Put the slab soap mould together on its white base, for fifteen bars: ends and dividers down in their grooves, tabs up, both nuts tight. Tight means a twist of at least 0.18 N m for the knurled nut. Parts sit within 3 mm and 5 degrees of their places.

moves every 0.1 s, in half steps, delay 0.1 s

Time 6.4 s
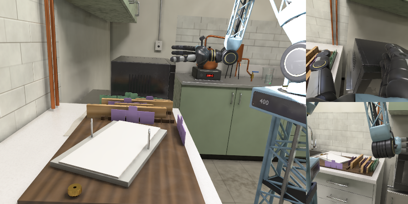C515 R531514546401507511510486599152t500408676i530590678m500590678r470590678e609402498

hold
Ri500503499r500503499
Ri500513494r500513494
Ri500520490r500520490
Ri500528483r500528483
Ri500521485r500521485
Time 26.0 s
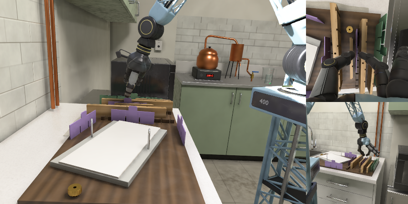C515 R478551483469595509500491600009t500483676i530621661m500515678r470625657e572400449

Ri500503497
hold
R501508502
R499522503501500502500
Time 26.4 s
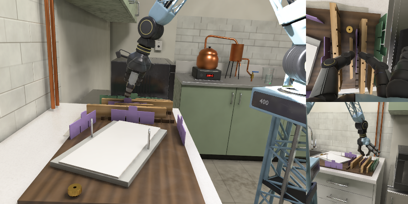C515 R478551483469595509500491600009t500483676i530624657m500515678r470625657e572400448

R498534504
R499534503
R501522502
R502510499
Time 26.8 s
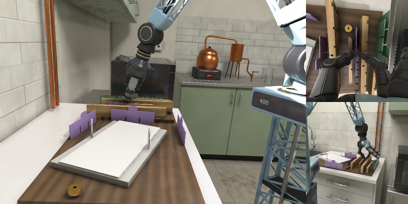C515 R478557483469595509500490600009t500483676i530625657m500515678r470625657e568403450

hold
Rt500501500m500499500
Rt500505500m500496500
hold
Rt500504500m500496500
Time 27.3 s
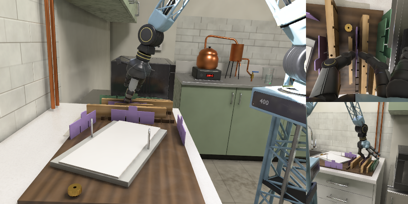C515 R478558483469595509500490600005t500485676i530625657m500513678r470625657e568403450

Rt500501500m500499500
Rt500507497i500497503m500487495r500497502
Rt500515492i500493506m500474486r500494505
Rt500522488i500493506m500466479r500493506
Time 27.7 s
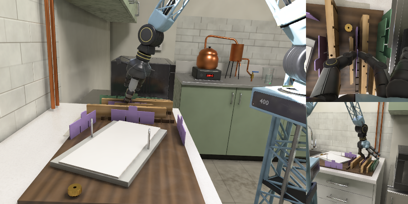C515 R478558483469595509500490600000t500488675i530625657m500511678r470624658e568403450

Ri500492506m500468480r500492506
R500492500t500522489i500492506m500467481r500492506
R500484500i500492506r500492506
R500474500i500492505r500492505
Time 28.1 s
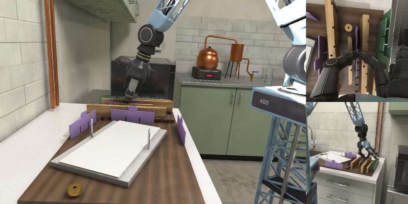C515 R478558483469595509500490600000t500490674i530615665m500509677r470615665e568403450

R500468500t500521489i500492505r500492505
R500454500i500492505r500492505
R501444502i500492505r500492505
R501446502i500493504r500492504
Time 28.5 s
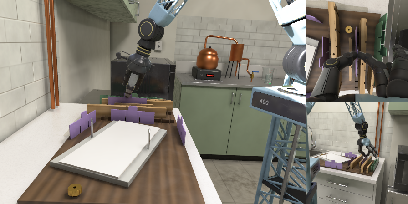C515 R477551483469594509500490600000t500490675i530605671m500509677r470605671e572400448

R500460500
R498478501
Ri500498500r500497501
R500498500
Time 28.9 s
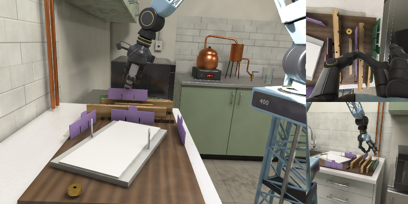C515 R478543483469594509500490600000t500490675i530599675m500509677r470597675e577397446

Ri500498501
Ri500497501
R502488496500502500500
R504470488500506500500
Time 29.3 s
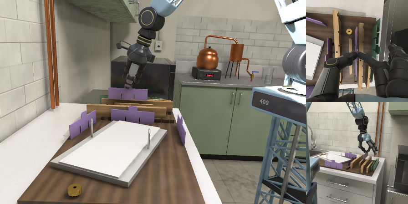C515 R478543483469595509500490600000t500490675i530595676m500509677r470595676e577397446

R509462472500510500500e531482478
R517474454500516500500e529484468
R522490444500522500500e521488454
R522498436500524500500e516492443
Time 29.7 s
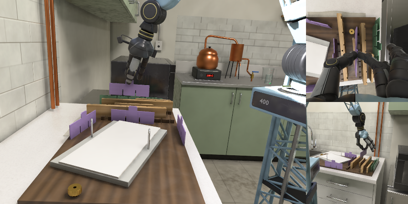C515 R480537477469594512509491599000t500490675i530594676m500509677r470595676e582394442

R522498436502524499500e515492441
R524498440502524499500
R521500439502524499500
R522500436502524499500
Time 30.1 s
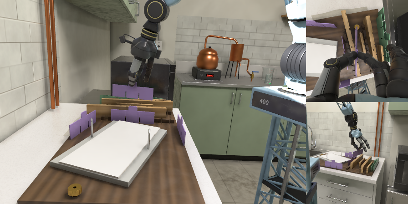C515 R484536465472594517526491596000t500490675i530594676m500509677r470595676e585393431

R522500436502524499500
R523500438500524500500
R523500435500524500500
R524500432502526499500
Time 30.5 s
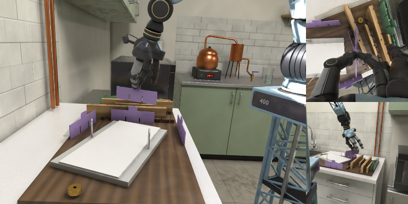C515 R489537452475594521542491590000t500490675i530594676m500509677r470595676e588392420

R525500427502528499500
R527500423502530499500
R528500417502532499500
R530500411502534499500e518508449
